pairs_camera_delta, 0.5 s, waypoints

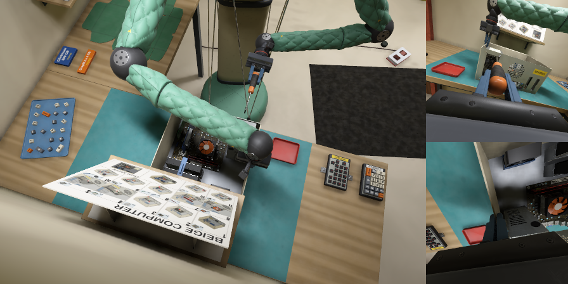R 142 85 1012, 1 36 93, -96 -26 11, 3. L 178 -266 1153, -29 89 -34, -96 -29 5, 29. Base. Camera 1138, -1 -36 -93

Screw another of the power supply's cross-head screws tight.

R: position x=+0 y=-1 z=+0 rotation rx=-0.1 ry=+0.0 rz=-0.1 grip=-3 | L: position x=-12 y=-4 z=+2 rotation rx=+15.8 ry=-50.2 rz=+19.5 grip=-28 | base forward=+0 left=+0 turn_left=-0.1
